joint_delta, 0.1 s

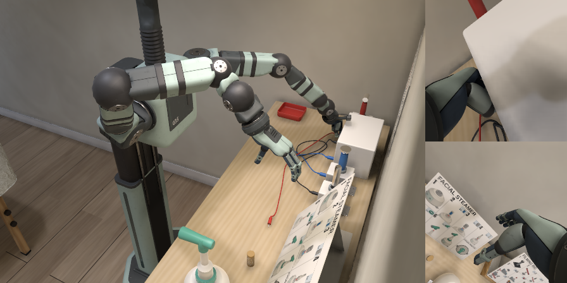R joints 152 31 50 100 61 -17 -24, 528 -187 452, 0 0 -100, 100 0 0, 81, tips 13 -10 103, 18 89 104, 3 90 105, -11 90 102. L joints 91 33 3 51 19 -10 56, 550 571 33, 32 -14 -94, 3 -99 16, 0, tips 12 -30 90, 15 -47 92, 5 -38 53, -9 -36 47. Torso joints 811. Base. Camera 751 -860 1073, -40 68 -61, 88 48 -4

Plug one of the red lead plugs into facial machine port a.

R499501499499499500499500 L512507498521492518495499t506479486i505522481m500500500r500500500 B500500499
